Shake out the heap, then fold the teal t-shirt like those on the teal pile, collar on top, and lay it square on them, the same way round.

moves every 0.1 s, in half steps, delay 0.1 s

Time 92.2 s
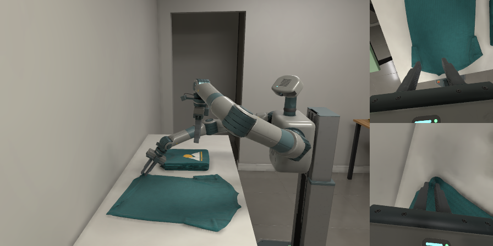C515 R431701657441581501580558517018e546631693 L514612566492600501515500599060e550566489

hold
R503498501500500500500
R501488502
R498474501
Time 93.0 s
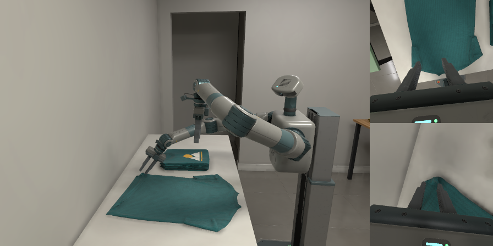C515 R430696658441581501579558518033e546628694 L514612566492600501515500599060e550566489

R504446502525468498505
R506452501527464497500
R506454501528464496500
R509458499528464496500
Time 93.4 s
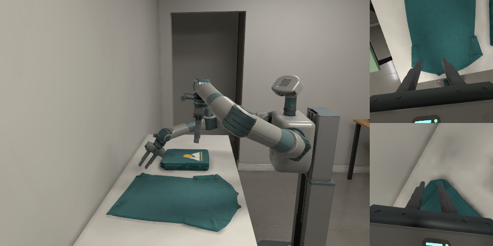C515 R430687658442581501575553538038e546622695 L514612566492600501515500599060e550566489

R511462498529464498505
R515466497528464499500
R515470497528462499503
R519472497527464497500
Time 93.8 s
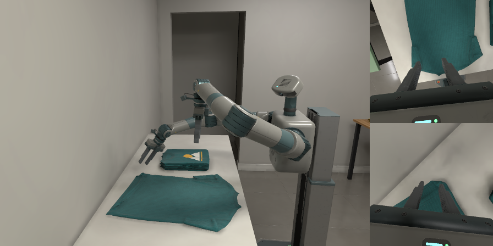C515 R431681657443582503566544561043e545617695 L514612566492600501515500599060e550566489

R523478495527464497503
R526482493527464497500
R526488493525466498500
R525492494521472499500
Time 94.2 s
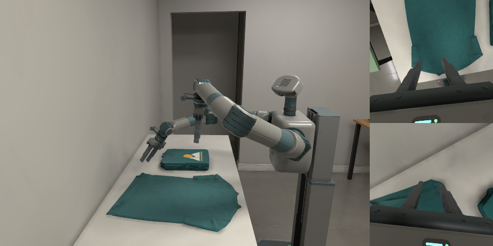C515 R434677657443582503552532579049e546613697 L514612567492600501515500599060e550566489

R519494497515482497500
hold
hold
hold
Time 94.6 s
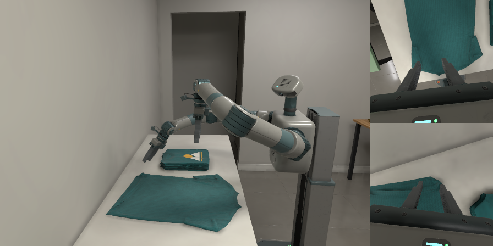C515 R437677656444583504541523588049e546611698 L514612567492600501515500599060e550566489

hold
R504498502 L502498503
R506498506 B501499502
R511498510 L503498505500502500500 B502498505
R514498515500502500500 L503498508500504500500 B503496507
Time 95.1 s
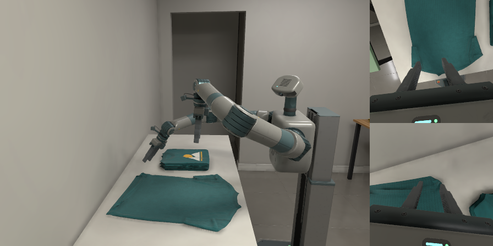C515 R437676655444583504541523588049e546611698 L514612566492600501515500599060e550566489

R519498521500504500500 L505498511500506500500 B504495509
R523498528500506500500 L506498513500506500500 B505493511
R526498533500508500500 L506498517500506500500 B506492514
R529498538500508500500 L506498517500508500500 B506491516
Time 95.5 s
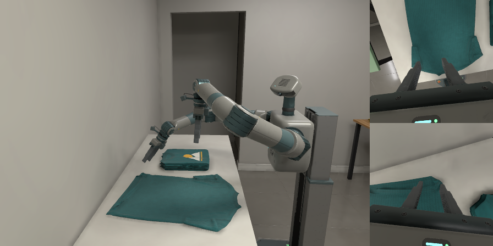C515 R436677655444583504540523589049e544611701 L514612566492600501515500599060e551566490

R533498540500508500500 L506498520500508500500 B507491517
R537498545500510500500 L507498519500510500500 B508490519
R539498549500510500500 L509498521499510503500 B509489521
R541500552500512500500 L507498522500512500500 B509488522
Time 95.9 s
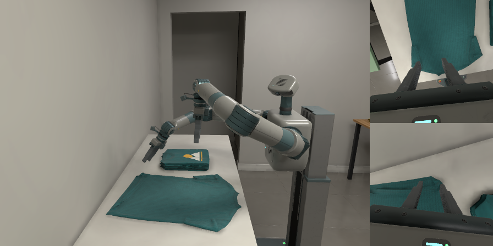C515 R436676655444583504540523589049e539610707 L514612566492600501515500599060e553565491

R545498554500512500500 L508498523500512500500 B510488523
R547496558500512500500 L507498526500512500500 B510487524
R547496558500512500500 L506498525500512500500 B510487525
R548498560499512498500 L506498525500512500500 B510486525
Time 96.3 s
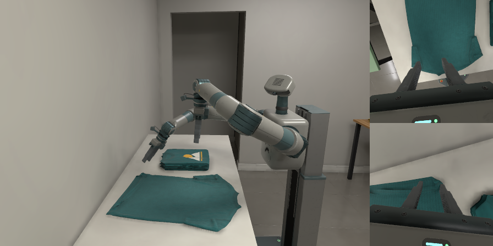C515 R436676655444582504540523589049e532609713 L514612566492600501515500599060e556565492

R550498558499514498500 L509496525500512500500 B511487525
R548500560500514500500 L509498525500512500500 B511486525
R548500560500514500500 L507500526500514500500 B510487524
R547500558500512500500 L508500523500514500500e491496515 B510487524
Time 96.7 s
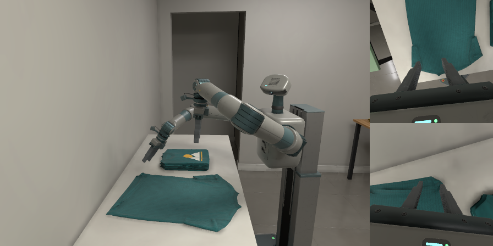C515 R436677655444583504540523588049e525608720 L514611566492600501514500599060e559565493

R547498558500512500500 L509498525501512502500 B510488524
R544498553500512500500 L509496521501512502500 B510488523
R543498551502512499500 L507498522500510500500 B509488521
R539498546500510500500 L507498519500510500500 B508489520
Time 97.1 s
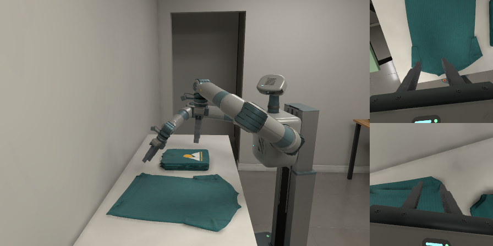C515 R436677655444582504541524588049e516608726 L514611566491600501515500599060e563564495

R537498545500510500500 L507500519500510500500 B507490518
R533498540500508500500 L508498516500510500500 B507491517
R530496535502508499500 L507498515500508500500 B506492515
R527498530501508497500 L504498514500506500500 B505493513
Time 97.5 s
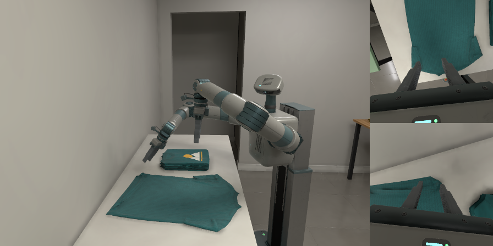C515 R437677656443582504540524588049e512608729 L514611567491600501515500599060e564564496

R522498526e509492518 L504500509500506500500 B504494510
R520496520500504500500 L505498508 B504496508
R513498516 L504498507 B503497506
R510498508500502500500 L504498502500502500500
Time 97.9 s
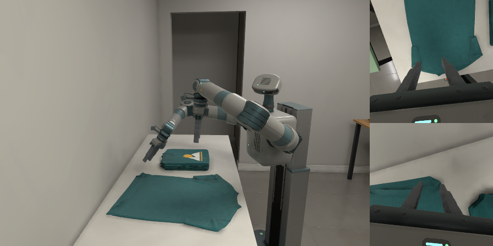C515 R437677656444583504541523588049e507606731 L514611567491600501515500599060e565563497

L503500501
hold
hold
hold
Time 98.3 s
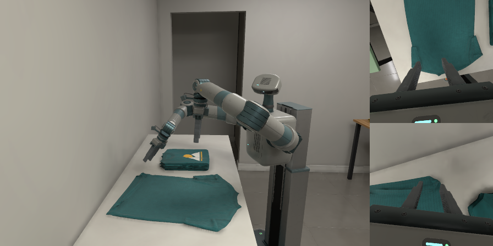C515 R437676657444583504541523588049e507606731 L514612567492600501516500599060e565563497

hold
R502504489502496496512 L505500508500504500500
R505510478506490494532 L512504518500510500500
R507518462510482489500 L518508531500518500500
R507526452514478484520 L523512540500524500500
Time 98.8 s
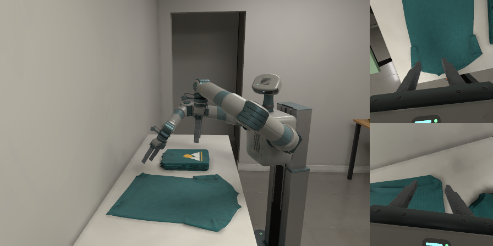C515 R438678654446584504538520590081e506606729 L515612569492600501520500598060e564563498

R506532446516474480500 L525514546500526500500
R504538443516472477521 L527516549499528498500
R500540445515472479500 L525520550501528497500
R500542448516472480506 L525522550501528497500
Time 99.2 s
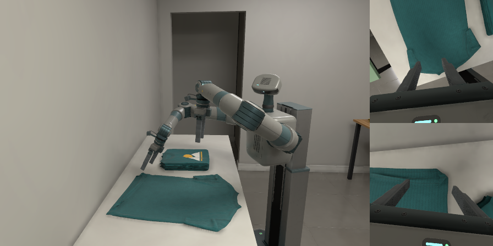C515 R438683646455589504527509596122e503607721 L519615576492600502533501594060e561564500

R497544452512478485500 L524524549502528499500
R496546453510484489500 L526524548500528500500
R492548455 L527526549500528500500
R490550459 L527528549499528498500
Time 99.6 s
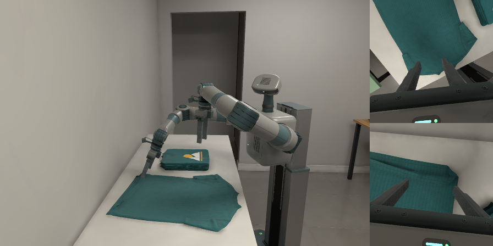C515 R437691638463593506516500599128e499609711 L522619584493600503548500588060e557565503

R487554468 L525530550501528497500
R486556478 L524532549501528497500e471512528
R485548488 L524534549502528499500
R487536494 L524534549500528500500
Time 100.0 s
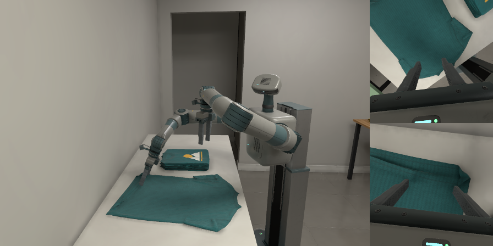C515 R435700633463593506515500599128e498615703 L526624592495600504561500579060e552567508

R484520501 L525534550500528500500
R481508503 L525536550499528498500
R473502506 L524538549501528497500
R466498506 L524540549501528497500
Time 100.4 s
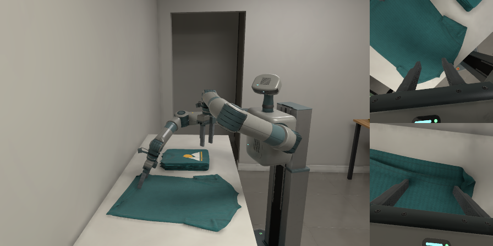C515 R431704633463593506515500599128e497618700 L530631601496600504574500567060e546569515

R459498507 L523540547502528499500
R457496507 L524540549502528499500
R457496507 L524542549500528500500
R457496507 L524542549500528500500
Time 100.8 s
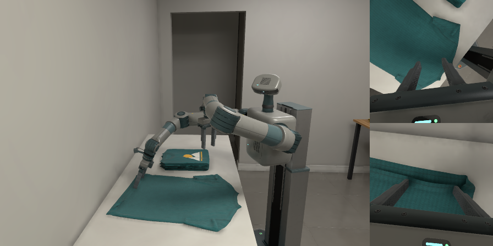C515 R425704634463593506515500599128e497619698 L533637608498600505583499556060e542572520

R457498507 L524544549500528500500
R457498507 L523544547502528499500
R457498507 L523544547501528497500
R458496505 L523544547501528497500
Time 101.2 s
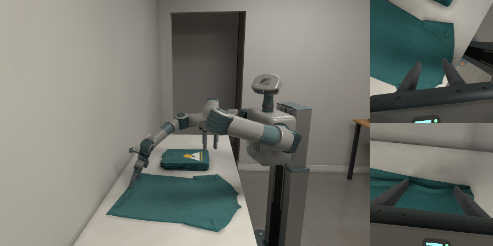C515 R418704635463593506515500599128e497620695 L537644616499600505590499543060e537576527

R464496507 L523544547500528500500
R474494505501500502491 L524546549500528500497
R487482506 L524550549501528502497
R495466508500500500490 L523552547501526502500e476532551
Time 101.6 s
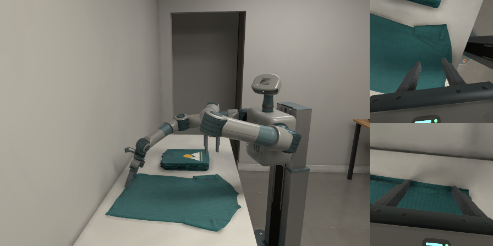C515 R412704636463593506515500599119e496621690 L540652623501600505596498528060e532581535

R504444514500500500490 L523556547501526502500
R513428520499500498490 L523558547501528502495
R524422530499500498482 L523562547501528502500
R537426538500500496468 L520564546501528502500
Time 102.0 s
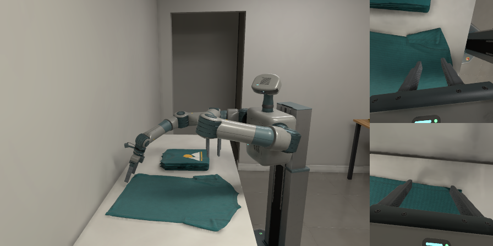C515 R412695638463593506515500599109e496617693 L543661631501600505599499513055e528586545

R546436546498500494500 L519564545501526502500
R554446551499500491460 L519566545501526502496
R560458552500500493488 L521566544501526502500
R564466551500500493493 L520564542501526502500
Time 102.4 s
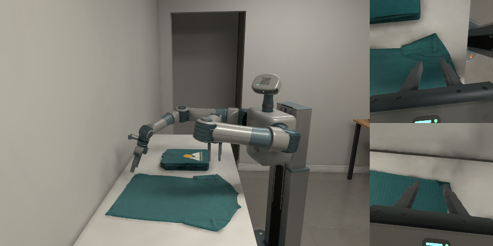C515 R419685646466594505515500599065e498610704 L546672639501600505600499498051e524594554

R557476544 L517554534501522502500
R546484535500500496500 L514542525501516502500
R529492519 L509526513
L506512506
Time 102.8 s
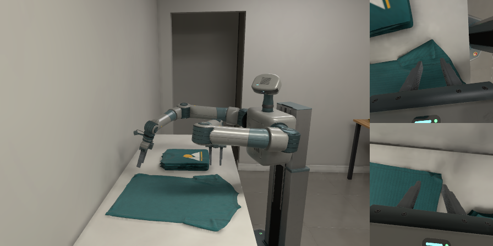C515 R427682653468595505515500599060e501607716 L549681645501600505599500486051e523601561

hold
hold
hold
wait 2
R502496496 L502498496
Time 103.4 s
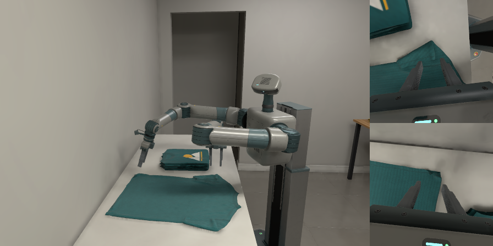C515 R428682654469595505515500599060e502607717 L549682645501600505599500485051e522602562

L501498494
hold
R503496498
hold
hold
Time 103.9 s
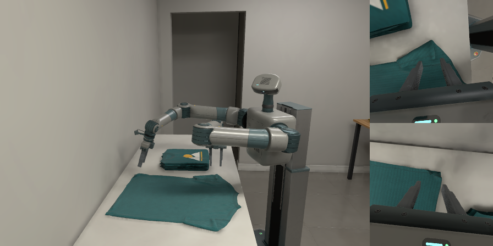C515 R428682653469595505515500599060e501606717 L549682645501600505599500485051e522602562

R500502507 L502506499
R495510515500500500497 L503514498500500500497
R491520527501500502500 L502528496498500501500
R487528532501500502495 L502536496
R487534535500500504500e503514512 L502542496
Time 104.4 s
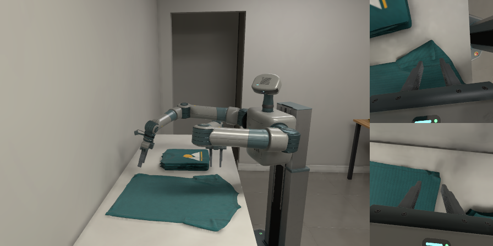C515 R428683655469595505515500599057e502607718 L549684644501600505599500485048e522603562

R487538532e501520509 L502542496498500501500
R487542528500500504500e504520509 L501542494
R487544520e499530503 L502542496
R486548516e500532496 L503544498500500500497
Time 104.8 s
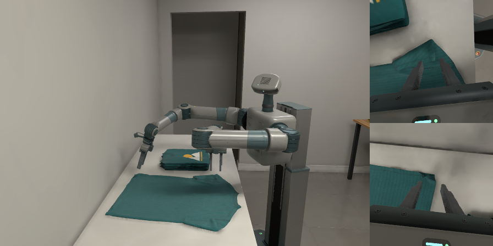C515 R425689661467594505515500599054e503610721 L549691644500600504599500485048e522608563

R487550506501500502497e497530488 L502542499
R489552502e494532483 L502544499
R490550499 L502542499e499526506
R493542500e496522483 L502536499e500522504
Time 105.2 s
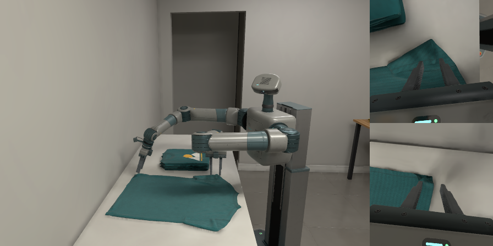C515 R423698663467594505515500599051e502614720 L549698644501600504599500485045e522613563

R496530500e496526486 L502524499
R500518500e500516493 L504516500
hold
hold
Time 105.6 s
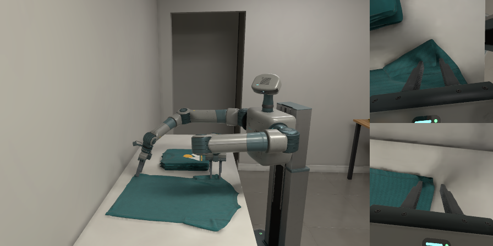C515 R421705663467594505515500599051e502618718 L549704644501600504599500485045e522616564

L502498499
hold
hold
R501498494500500500492 L502498499500500500493
R502498492500500500484 L499498498500500500485
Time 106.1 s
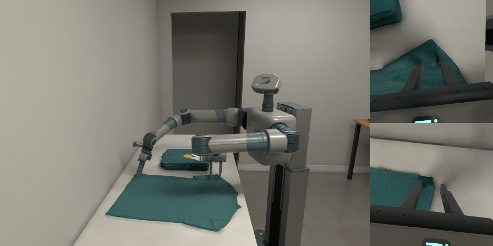C515 R421705663466594505515500599051e502618718 L549704644500600504599500485045e522616564

R500498488
R500498488500500500491 L499498498500500500493
R501498487
R502498489500500500490 L500498500500500500490
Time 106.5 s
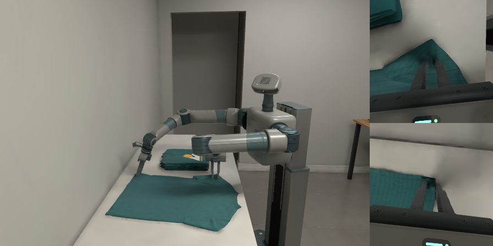C515 R421705662467594505515500599026e501618717 L548704644501600504599500485023e522616564

R501498487 L500498500500500500490
R501496487501500502492 L500498500500500500496
R501498487
R501498487500500500495 L502498499500500500495
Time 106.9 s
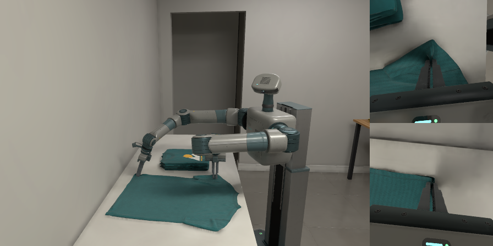C515 R421705660467594505515500599007e501618715 L548704644501600504599500485007e522616564

R501498487
R500498488 L502500499
hold
R501498494
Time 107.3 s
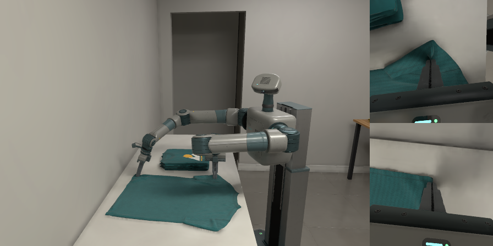C515 R421705658467594505515500599003e500619714 L548704644501600504599500485003e522616564

L502498499
hold
hold
R503494501 L501484502498502501500
R502490503 L499468503498504501500
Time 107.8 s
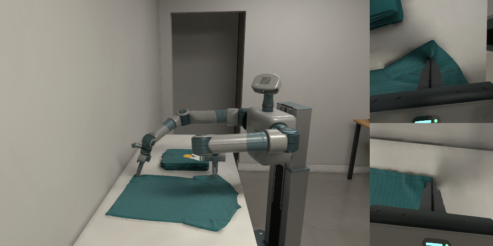C515 R420705658467594505515500599003e500619713 L548704644501600504599500485003e522616564

R503482505 L499448506497508502500
R503476505 L497434507496510500500
R504470502 L496424505496512500500
R503468501501500502500 L492422503496512500500
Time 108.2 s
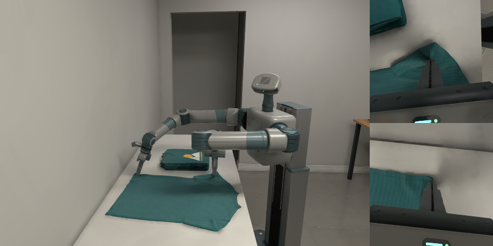C515 R421703659467594505515500599003e500618714 L547696645500600502598500481003e522611565

R502466496 L491420497497512502500
R502464492 L486420490498514501500
R501460487499500503500 L484420482500514500500
R501458483 L482422476500514500500
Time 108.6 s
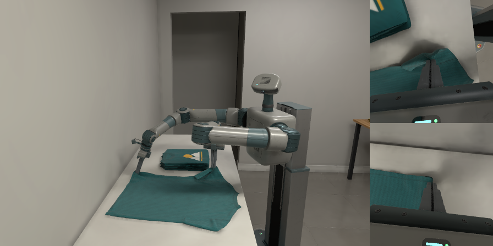C515 R420698658466594505515500599003e501615715 L545683645500600500597500474003e522602565

R499458479 L482424471500514500500
R499460477501500502500 L482430469500516500500
R499464472 L483438463500516500500
R497468469502500503500 L483444459500516500500
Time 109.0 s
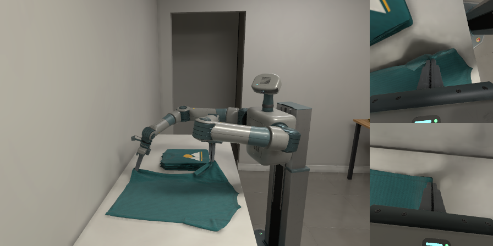C515 R420691654465593505515500599003e500611713 L541670640500600500594500465003e524593557

R497472462500500504500 L485448450500514500500
R495474456500500504500 L484452442498514501500
R495476448500500504500 L484458432500514500500
R495478444500500504500 L484462427500514500500
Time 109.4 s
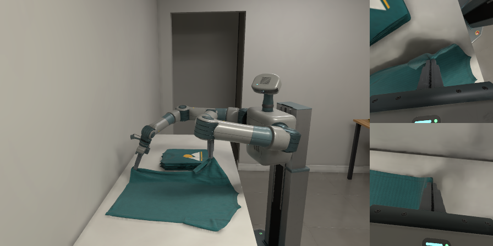C515 R419687649463593506515500599003e499610710 L539663633500600500591500458003e525590551

R495482448 L485470433500512500500
R496486460 L490478447498510501500
R499490477 L497486469
R502494489499500503500
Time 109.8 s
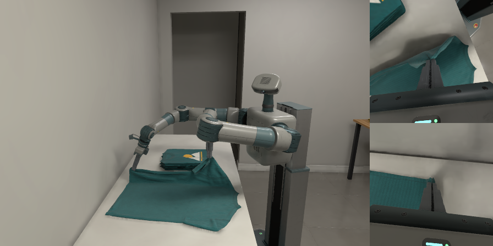C515 R418685641462592506515500599003e498609703 L536658622500600500588501452003e528589539

hold
hold
L502500499
hold
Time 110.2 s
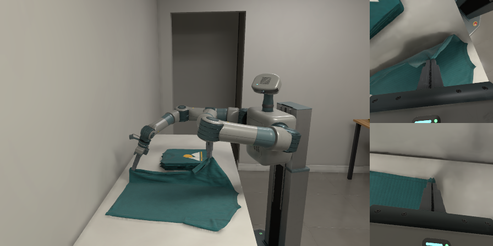C515 R418684640461592506515500599003e498609702 L536658621499600500588500452003e529588538

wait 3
R502498499 L502498496
R500498493 L499498484502502499500
R499500484 L498500468502504499500
R499502472 L494504447500508500500
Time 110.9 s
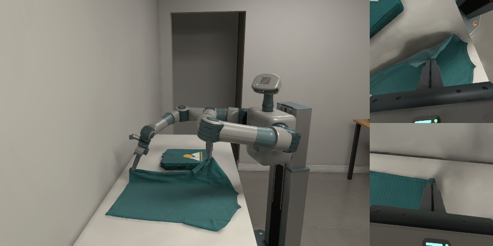C515 R418685640461592505515501599003e497609702 L536658620500600500587500451003e529588537

R499504465 L492508432500510500500e523514433
R498504463501500502500 L491512423500512500500e528518425
R498506463 L491516423500512500500e530522421
R497506466 L490520426500512500500e529528427
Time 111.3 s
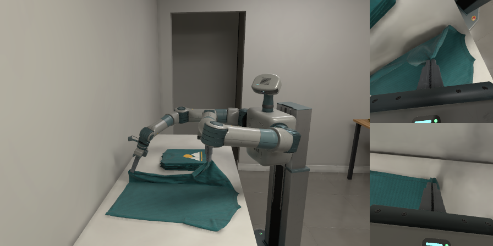C515 R417686635461592506515500599003e497610697 L534660610500600500585500447003e532590527

R498508468501500502500 L492524429498510501500e528530429
R498510471 L492526432498510501500e529532434
R499512472500500504500 L493530433498510501500e529534438
R499514472 L493536433500510500500e534532438
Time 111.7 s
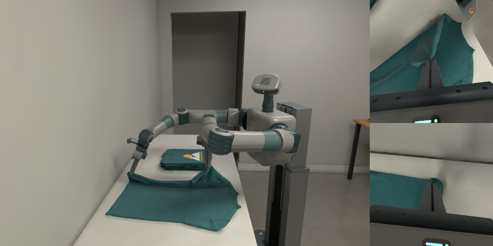C515 R416687630460592506515500599003e496611692 L532664598500600500581500442003e537594515

R498516475 L492542436500510500500e533538441
R498518475 L493550438500510500500
R499520477 L494554442498510501500
R499520479 L494560447498508501500
